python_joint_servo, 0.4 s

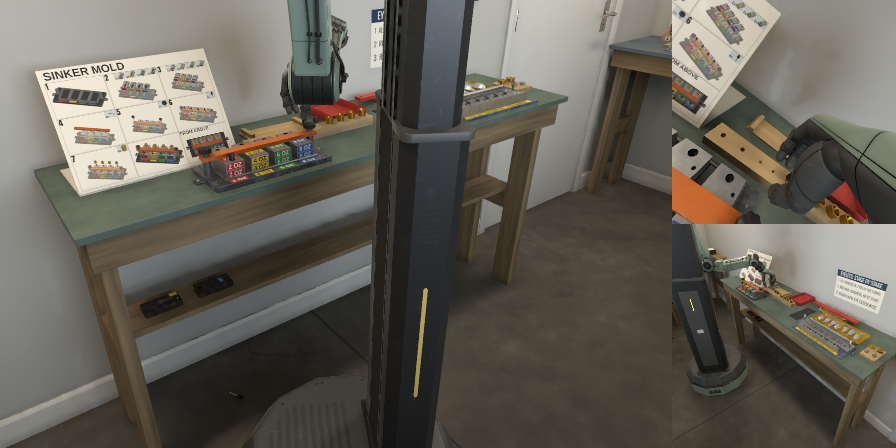R joints 101 13 88 26 -72 -42, 76 -566 964, 2 -2 -100, 51 -86 2, 35, tips 20 29 149, 30 83 150, 8 83 150, -13 49 80. Torso joints 832. Base. Camera 126 900 1420, -9 -87 -49, -99 11 -1
arm.servo_j([1.755, 0.234, 1.536, 0.447, -1.265, -0.741])
arm.gripper.move(0.035)
arm.move_thumb(0.020, 0.029, 0.149)
arm.move_index(0.030, 0.083, 0.150)
arm.move_middle(0.008, 0.083, 0.150)
arm.move_ring(-0.013, 0.049, 0.080)
torso.move(0.832)
base.move(0.000, 0.000, 0.000)

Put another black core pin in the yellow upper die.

arm.servo_j([1.789, 0.363, 1.322, 0.474, -1.195, -0.814])
arm.gripper.move(0.036)
arm.move_thumb(0.020, 0.030, 0.149)
